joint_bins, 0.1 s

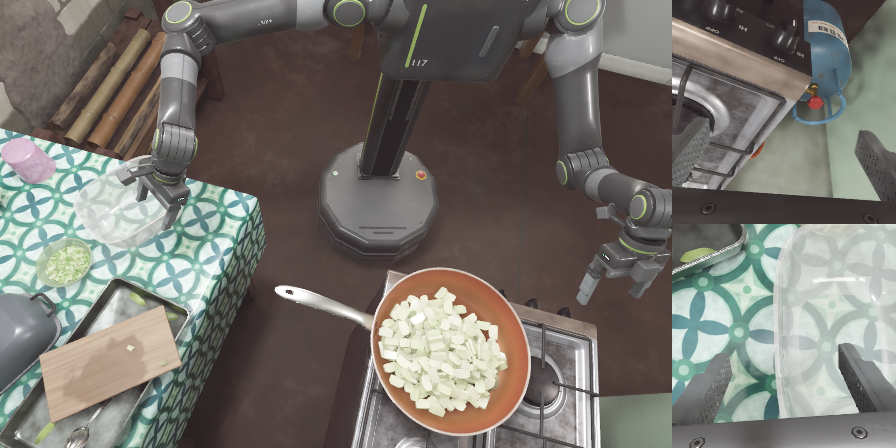R joints -4 74 96 -134 76 54, 431 -657 42, 24 -42 -87, -73 -67 12, 80. L joints 41 22 97 18 -108 17, 648 296 125, 48 5 -88, -11 99 0, 110. Torso joints 686. Camera 854 -326 875, -43 8 -90, 3 100 8

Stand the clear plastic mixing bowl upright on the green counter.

123 142 135 139 126 136 186 128 128 128 128 128 128 255 128
